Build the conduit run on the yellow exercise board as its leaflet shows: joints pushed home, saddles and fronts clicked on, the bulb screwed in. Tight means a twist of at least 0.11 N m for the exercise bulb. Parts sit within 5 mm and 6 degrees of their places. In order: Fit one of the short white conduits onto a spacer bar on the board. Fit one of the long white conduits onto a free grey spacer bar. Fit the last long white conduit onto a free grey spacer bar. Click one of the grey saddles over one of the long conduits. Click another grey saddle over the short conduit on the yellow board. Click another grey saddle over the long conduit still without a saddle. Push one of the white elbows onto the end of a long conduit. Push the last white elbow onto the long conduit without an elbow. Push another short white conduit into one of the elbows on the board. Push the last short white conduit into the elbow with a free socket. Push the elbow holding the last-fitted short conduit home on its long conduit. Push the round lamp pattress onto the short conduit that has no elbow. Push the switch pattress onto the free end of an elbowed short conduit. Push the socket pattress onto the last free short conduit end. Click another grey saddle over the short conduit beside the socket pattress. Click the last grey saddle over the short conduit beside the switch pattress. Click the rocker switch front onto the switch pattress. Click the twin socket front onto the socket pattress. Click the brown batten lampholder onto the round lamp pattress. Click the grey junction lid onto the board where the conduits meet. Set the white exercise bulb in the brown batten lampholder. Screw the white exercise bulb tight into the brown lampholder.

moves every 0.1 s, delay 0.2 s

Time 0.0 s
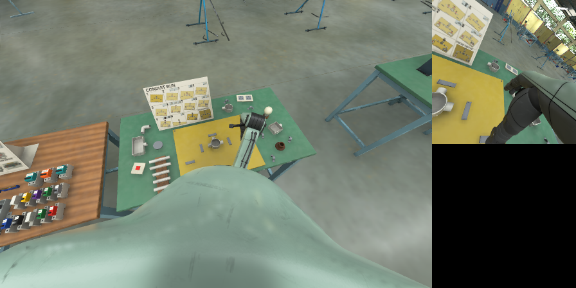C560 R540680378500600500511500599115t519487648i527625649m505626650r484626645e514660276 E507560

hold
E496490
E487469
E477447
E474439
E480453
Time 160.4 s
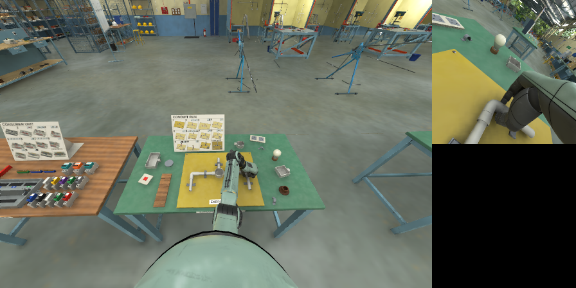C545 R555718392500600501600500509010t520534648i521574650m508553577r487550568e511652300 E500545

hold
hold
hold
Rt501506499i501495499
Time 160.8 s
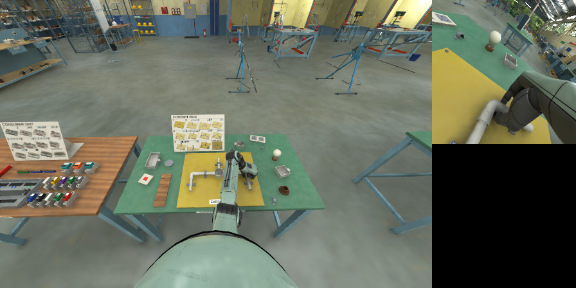C545 R555718391500600501600500504011t520534648i521574650m508554576r487551567e511652300 E500545

R500499500t500499500i500501500
hold
R500499500t500499500
R500498500t500499500i500501500
R500497500t500499500
R500492500t500495500i499506500m500499502r500499501
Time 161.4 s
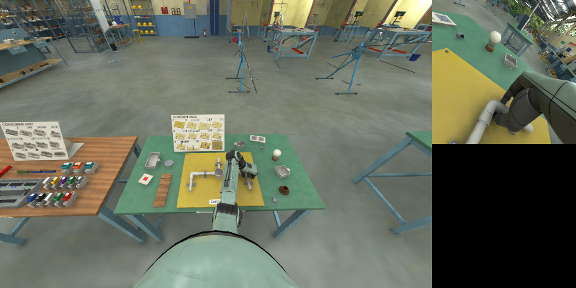C545 R555717391500600501600500504014t520532649i521576650m508554576r487551567e511652300 E500545

R500487499t500493500i498509500m500498505r500498506
R500485500t500495500m500497506r500497508
R500486500t500499500i499504500m500499509r500498508
R500491500m500500504r500499506
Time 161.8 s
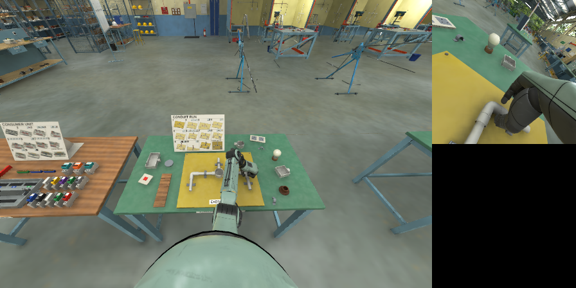C545 R555713391500600501600500504022t519527649i520583650m508552579r487550571e511652300 E500545

Rm500500503r500500504
Rm500500503
hold
Rr500500501
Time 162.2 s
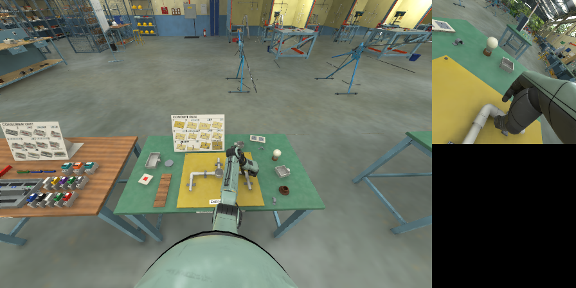C545 R555710391500600501600500504022t519527649i520586650m508551585r487548579e511652300 E500545

Rt500496501i501505501m499500506
Rt500484502i500518501m498506526
Rt500471502i507530501m497530551
Rt500467498i509531498m499558554
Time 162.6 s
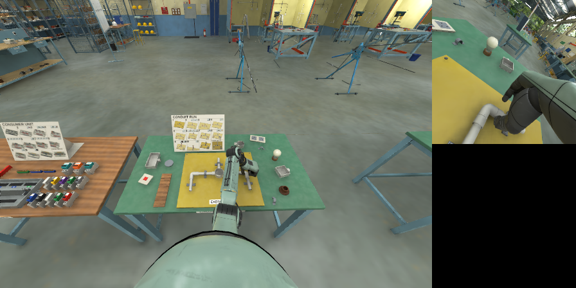C545 R555710391500600501600500504030t519522650i520593652m507551596r487548580e511652300 E500545

Rt500475497i508520497m502567534
Ri505509498m502541511
Rm502523500
hold
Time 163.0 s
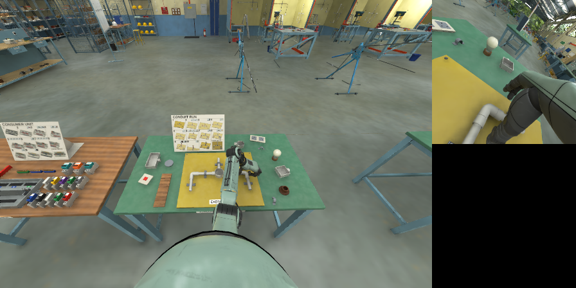C545 R555710391500600501600500504112t519488648i529621650m508617650r487548580e511652300 E500545

Rm500506500
R500499500t500506501i500496501m500496500
R500497500500497500500t500510501i500492501m500491500
R499495501500493500500t500512501i500490501m500488500
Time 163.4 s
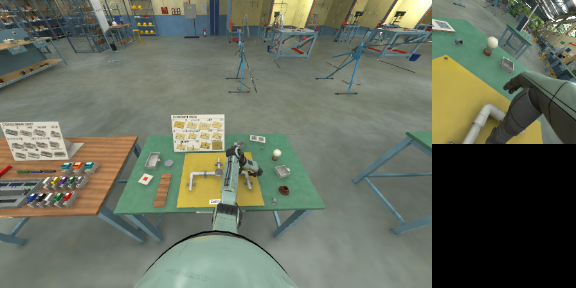C545 R555710391500600501600500504115t519489648i530624650m508625650r487548580e511652300 E500545

R499493503499488500500t500511500i500490500m500489500
R500491505500485500500t500511500i501490499m500489500
R500492507500483500500t500504500i501491499m500495500
R499495509500482500500t500504500i500498500m500495500
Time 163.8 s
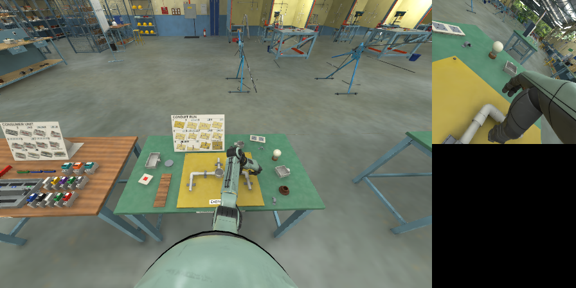C545 R555707392500600500598500520087t520504649i530610650m508610650r487548580e511654297 E500545

R498497511500482500500t500501500i500499500m501500500
R498498511501482500500t500505500i500498500m500498500r500500499
R498499512501482500500t500501500i500498500m500498500r500501500
R498499513500482500500t500503500i500499500m500497500r500500499
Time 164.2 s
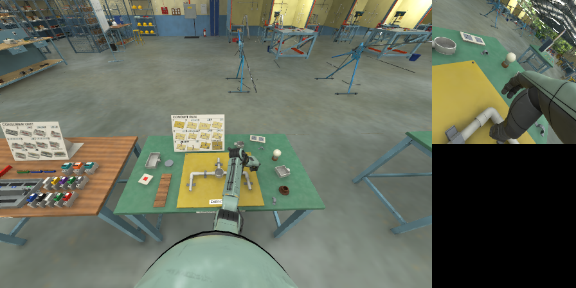C545 R554705396500600500589500547080t520507649i531606650m508607650r487548580e512655295 E500545

R498500514500482500500t500499500m500499500r500500501
R499501514501482501500
R499502514501482501500
R498502515501483500500
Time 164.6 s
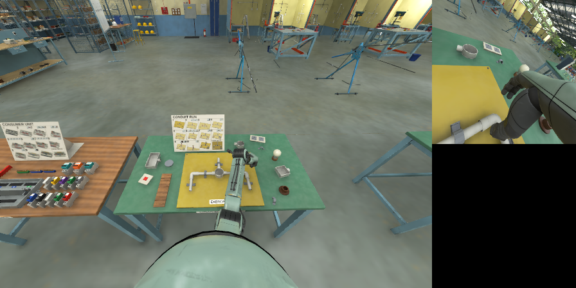C545 R553706402500600499572500569077t520508649i531605650m508605650r487548580e514655295 E500545

R498503514501484500500
R498503512500486500500
R499502510500489500500
R499501506501493501500
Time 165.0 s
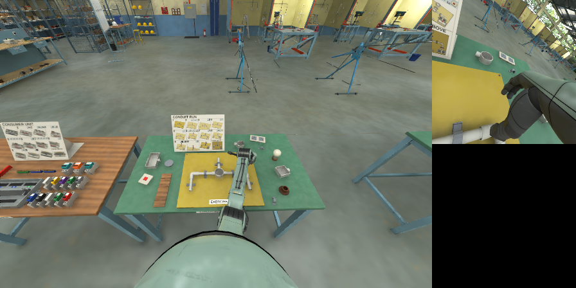C545 R553707408501600499553500585078t520508649i531605650m508605650r487548580e517652298 E500545

R499501502
hold
hold
B501500500
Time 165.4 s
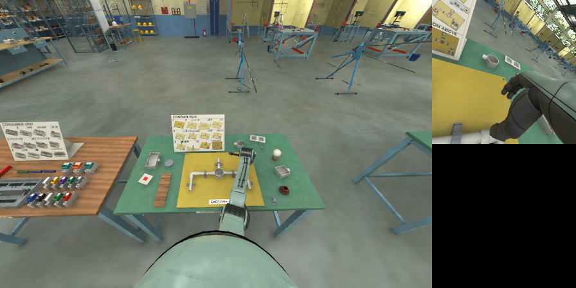C545 R552707410500600500547500588078t520508649i531605650m508605650r487548580e518652299 E500545

B507500500
B518500500
B529500500
B539500500
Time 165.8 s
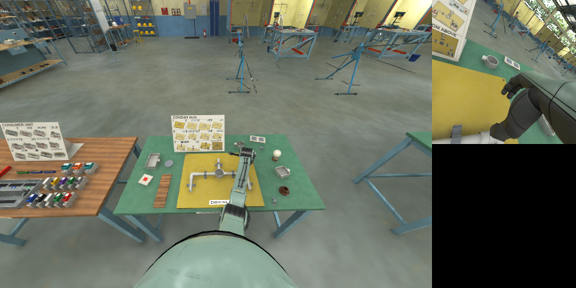C545 R552706411500600500548500588078t520508649i531605650m508605650r487548580e518652301 E500545

B546500500
B552500500
B555500500
B557500500
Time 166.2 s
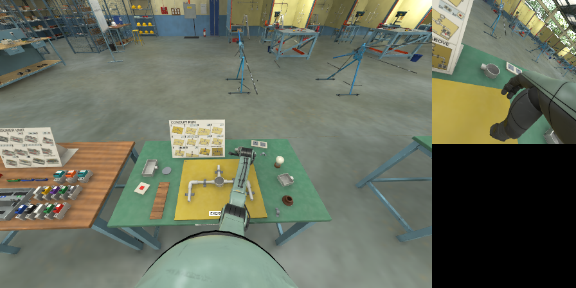C545 R552707410500600500548500588078t520508649i531605650m508605650r487548580e518652299 E500545

B556500500
B552500500
B546500500
B539500500
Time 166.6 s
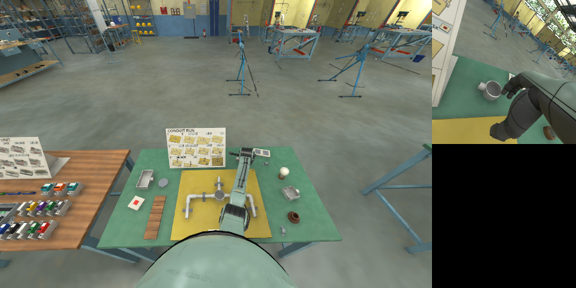C545 R552707410500600500548500588078t520508649i531605650m508605650r487548580e518652296 E500545

B530500500
B520500500
hold
hold
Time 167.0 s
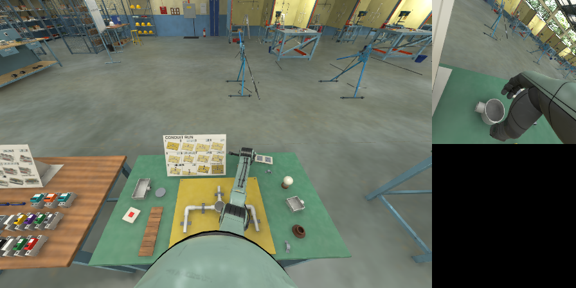C545 R552707410500600500548500588078t520508649i531605650m508605650r487548580e518652298 E500545

hold
hold
hold
hold
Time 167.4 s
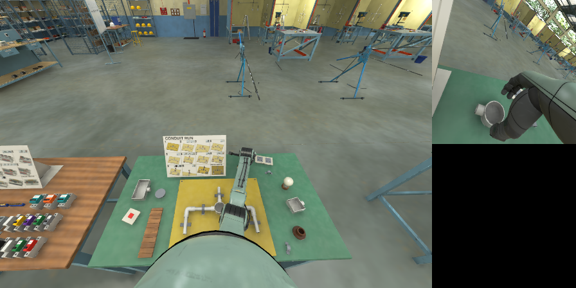C545 R552707411500600500548500588078t520508649i531605650m508605650r487548580e518652300 E500545

R500508502
R500515501
R500521501500499500500
R501524502
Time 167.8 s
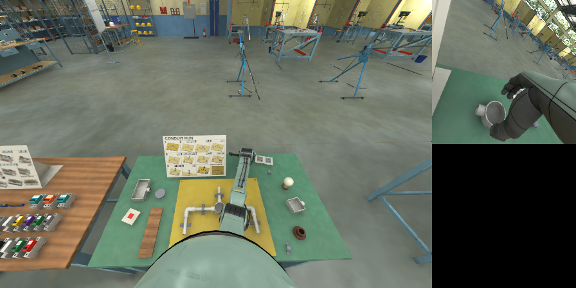C545 R552711411500600500548500588078t520508649i531605650m508605650r487548580e518651300 E500545

R501521501
R500514500
R500506499
R499502499
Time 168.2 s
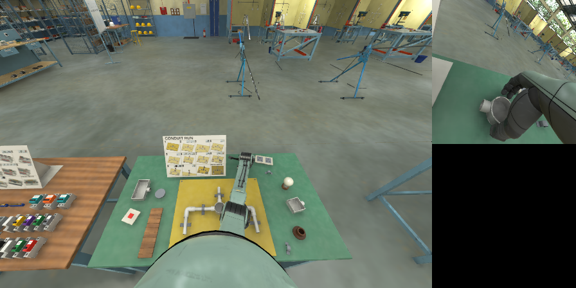C545 R552719411500600500547501588078t520508649i531605650m508605650r487548580e518650300 E500545

hold
R500500500
Rt500501500i500498500m500498500
Rt500504500i500495500m500495500
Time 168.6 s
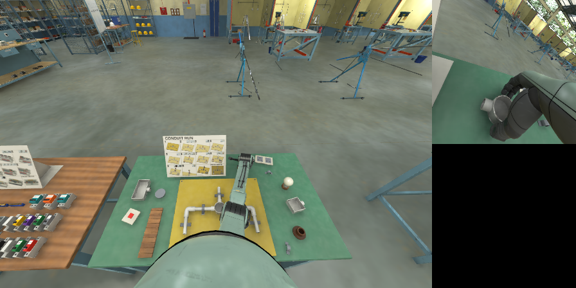C545 R552720411500600500547500588078t520508649i531605650m508605650r487548580e518651300 E500545

Ri500495500
Rt500504500i500495500m500495500
Rt500504500i500495500m500495500
Rt500504500i500495500m500495500
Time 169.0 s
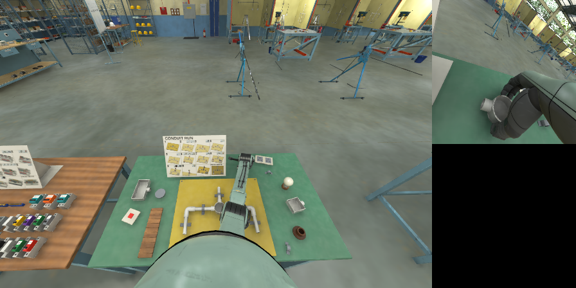C545 R552720411500600500547500588069t520511649i531600650m508600650r487548580e518651301 E500545

Rt500504500i500495500m500495500
Rt500504500i500495500m500495500
Rt500499500i500499500m500499500
Rt500506500i500498500m500498500r500500499
Rt500513499i499496500m500496499r500500496
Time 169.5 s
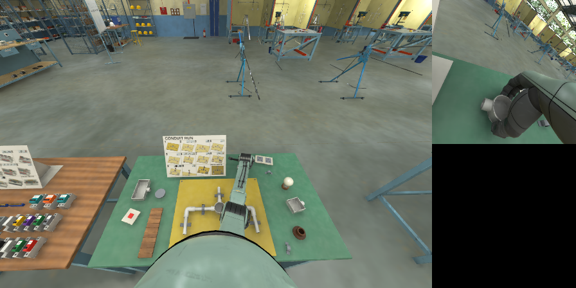C545 R552720411500600500547500588062t520513649i531594650m508595650r487548580e518651300 E500545

R500499500t501517498i499494499m500493498
R500496500i499493499r500500496
R500489500500499500500t501516498i499491499m500490498r500500497
R499480499500496500500r500500497
R497469495500489500500r500500497
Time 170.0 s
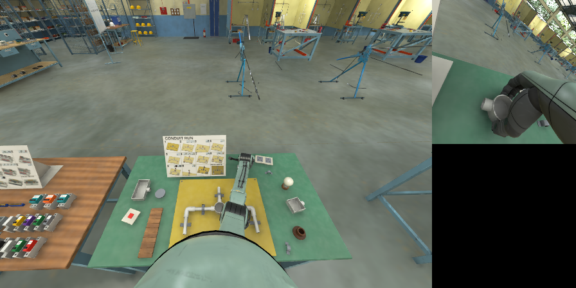C545 R552718411500600500547500588059t520516649i531594650m508595650r487548576e518651300 E500545

R493464487500482500500m500491498r500501497
R486472473500477500500
R479484460499475500500r500501497
R474493451499475501500
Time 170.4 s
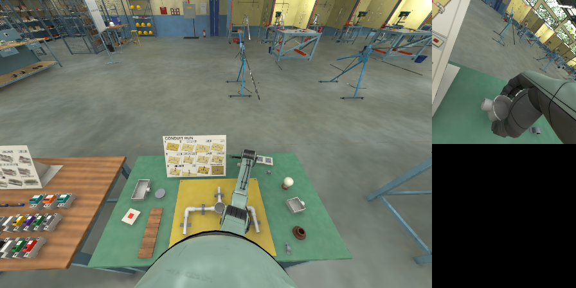C545 R550705407501600501528499596059t520516649i531593650m508594650r487549572e518655293 E500545

R470497446499474501500r500501497
R469500443499473501500
R468501444499473501500
R468501449498473501500r500501499
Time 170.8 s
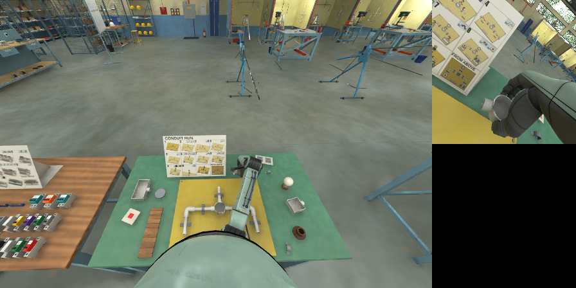C545 R539702385501600501490499599059t520516649i531593650m508594650r487550569e514664274 E500545

R467501457498472501500
R468501471498471501500
R469501485498471501500
R469501507498472501500
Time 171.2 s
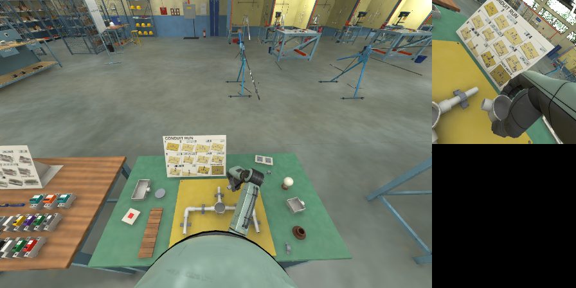C545 R525702364501600501450500587059t520516649i531593650m508594650r487551567e510667264 E500545

R471501529498472501500
R476504539499475501500
R481508538499478501500
R484510535500480501500
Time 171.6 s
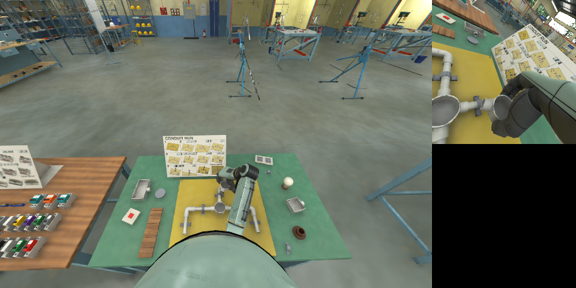C545 R512702370501600500419501558059t520516649i531593650m508594650r487551567e513663280 E500545

R488515528500482501500
R492523519500483501500
R495526511501486500500
R497521502501493500500
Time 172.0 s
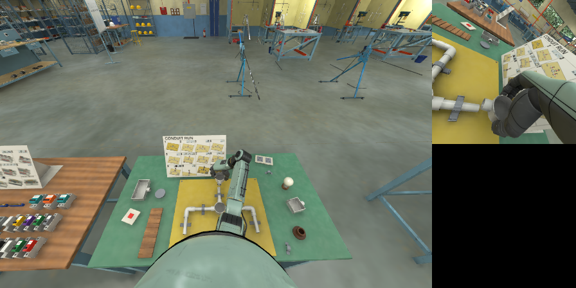C545 R506709383501600499405501532059t520516649i531593650m508594650r487551567e515653298 E500545

R499514496
R500506496
hold
hold
